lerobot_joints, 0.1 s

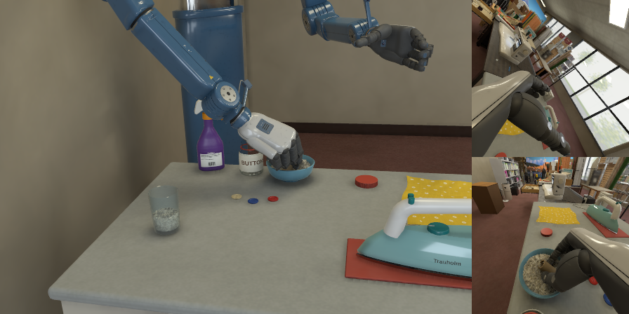R joints 51 41 -108 72 3 8 100, 635 -178 933, -20 45 -87, 92 40 0, 9, tips 21 45 176, 22 86 178, 10 64 89, -15 60 80, -31 60 72. L joints 2 14 -21 97 0 -9 105, 771 63 1250, 54 -84 -6, -84 -55 6, 136, tips 21 15 175, 30 -148 177, 6 -149 178, -18 -150 173, -40 -147 146. Torso joints 816. Camera 1716 -980 1468, -81 47 -36, 52 85 -5
{"right_j1.pos": 51.0, "right_j2.pos": 40.8, "right_j3.pos": -107.5, "right_j4.pos": 72.0, "right_j5.pos": 3.2, "right_j6.pos": 8.2, "right_j7.pos": 99.8, "right_grip.pos": 6, "right_thumb_x.pos": 21.2, "right_thumb_y.pos": 45.2, "right_thumb_z.pos": 176.1, "right_index_x.pos": 21.9, "right_index_y.pos": 86.0, "right_index_z.pos": 178.3, "right_middle_x.pos": 9.7, "right_middle_y.pos": 64.1, "right_middle_z.pos": 88.7, "right_ring_x.pos": -14.5, "right_ring_y.pos": 60.2, "right_ring_z.pos": 79.9, "right_little_x.pos": -31.3, "right_little_y.pos": 59.8, "right_little_z.pos": 72.4, "left_j1.pos": 2.4, "left_j2.pos": 14.2, "left_j3.pos": -21.0, "left_j4.pos": 96.9, "left_j5.pos": -0.2, "left_j6.pos": -8.7, "left_j7.pos": 105.0, "left_grip.pos": 100, "left_thumb_x.pos": 21.3, "left_thumb_y.pos": 15.4, "left_thumb_z.pos": 175.3, "left_index_x.pos": 29.9, "left_index_y.pos": -148.4, "left_index_z.pos": 177.0, "left_middle_x.pos": 5.6, "left_middle_y.pos": -149.0, "left_middle_z.pos": 177.9, "left_ring_x.pos": -17.8, "left_ring_y.pos": -149.9, "left_ring_z.pos": 172.6, "left_little_x.pos": -39.9, "left_little_y.pos": -147.0, "left_little_z.pos": 145.9, "t1.pos": 815.8}

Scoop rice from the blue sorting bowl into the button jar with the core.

{"right_j1.pos": 54.2, "right_j2.pos": 41.3, "right_j3.pos": -111.2, "right_j4.pos": 79.1, "right_j5.pos": 1.0, "right_j6.pos": -5.9, "right_j7.pos": 98.1, "right_grip.pos": 0, "right_thumb_x.pos": 24.1, "right_thumb_y.pos": 69.6, "right_thumb_z.pos": 168.1, "right_index_x.pos": 25.9, "right_index_y.pos": 61.0, "right_index_z.pos": 169.3, "right_middle_x.pos": 9.6, "right_middle_y.pos": 64.1, "right_middle_z.pos": 88.6, "right_ring_x.pos": -14.8, "right_ring_y.pos": 60.5, "right_ring_z.pos": 79.7, "right_little_x.pos": -30.6, "right_little_y.pos": 59.8, "right_little_z.pos": 72.3, "left_j1.pos": 2.4, "left_j2.pos": 14.1, "left_j3.pos": -21.0, "left_j4.pos": 96.8, "left_j5.pos": -0.2, "left_j6.pos": -8.8, "left_j7.pos": 105.0, "left_grip.pos": 100, "left_thumb_x.pos": 21.3, "left_thumb_y.pos": 15.4, "left_thumb_z.pos": 175.3, "left_index_x.pos": 29.9, "left_index_y.pos": -148.4, "left_index_z.pos": 177.0, "left_middle_x.pos": 5.6, "left_middle_y.pos": -149.0, "left_middle_z.pos": 177.9, "left_ring_x.pos": -17.8, "left_ring_y.pos": -149.9, "left_ring_z.pos": 172.6, "left_little_x.pos": -39.9, "left_little_y.pos": -147.0, "left_little_z.pos": 145.9, "t1.pos": 815.8}
